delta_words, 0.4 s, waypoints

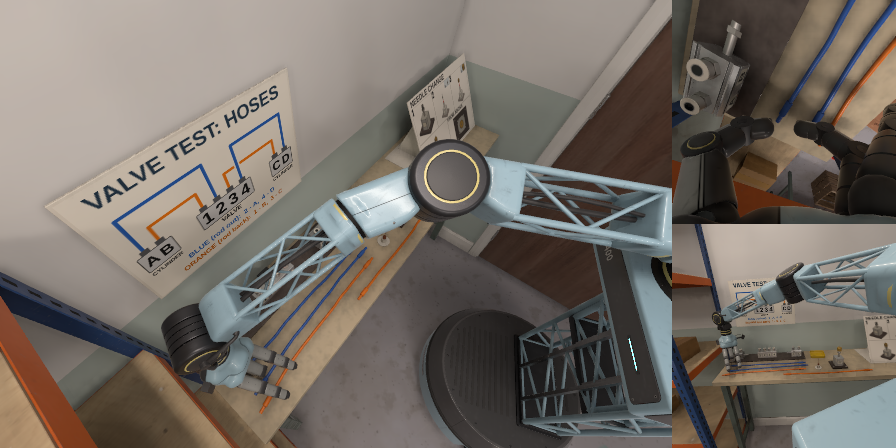R -226 777 127, -2 100 0, 98 2 -20, 24, tips 0 -25 158, 30 125 157, 0 22 160, -30 125 157. Camera 831, 1 82 57, 100 -1 0

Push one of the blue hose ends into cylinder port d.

R right 4 down 14 away 1 cw 1 tipright 4 open 1t500500500i500501500m500500501r500501500
